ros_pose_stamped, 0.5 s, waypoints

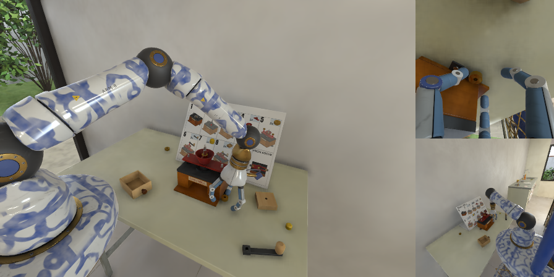R 473 -247 24, -14 16 -98, -98 -18 11, 68, tips 0 -42 146, 36 21 146, -37 21 147. Base. Camera 7 -428 530, 77 43 -47, 50 -86 3
pose: {position: {x: 0.4734, y: -0.2473, z: 0.0241}, orientation: {x: -0.761, y: 0.640, z: 0.106, w: 0.014}}
gripper: {position: 0.0679}
thumb: {thumb_x: 0.0000, thumb_y: -0.0419, thumb_z: 0.1462}
index: {index_x: 0.0360, index_y: 0.0210, index_z: 0.1464}
middle: {middle_x: -0.0368, middle_y: 0.0208, middle_z: 0.1467}
base: {forward: 0.0000, left: 0.0000, turn_left: 0.000}

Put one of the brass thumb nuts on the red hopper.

pose: {position: {x: 0.4589, y: -0.2475, z: 0.0210}, orientation: {x: -0.757, y: 0.646, z: 0.095, w: 0.013}}
gripper: {position: 0.0596}
thumb: {thumb_x: 0.0000, thumb_y: -0.0377, thumb_z: 0.1458}
index: {index_x: 0.0311, index_y: 0.0180, index_z: 0.1456}
middle: {middle_x: -0.0307, middle_y: 0.0177, middle_z: 0.1459}
base: {forward: 0.0001, left: 0.0003, turn_left: 0.000}
